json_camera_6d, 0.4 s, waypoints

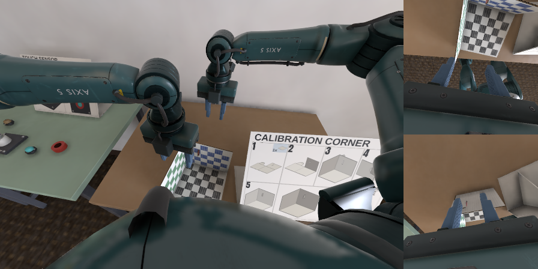R 46 -70 504, 0 66 75, 96 22 -20, 36. L -66 63 380, 0 67 74, 95 23 -21, 60. Base. Camera 562, 0 -67 -75
{"right": {"position": [0.046, -0.070, 0.504], "rotation": [0.296, -0.717, 0.632, 0.955, 0.222, -0.196], "gripper": 0.036}, "left": {"position": [-0.066, 0.063, 0.380], "rotation": [0.307, -0.706, 0.638, 0.952, 0.228, -0.205], "gripper": 0.060}, "base": [0.000, 0.000, 0.000]}

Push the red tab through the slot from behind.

{"done": true}
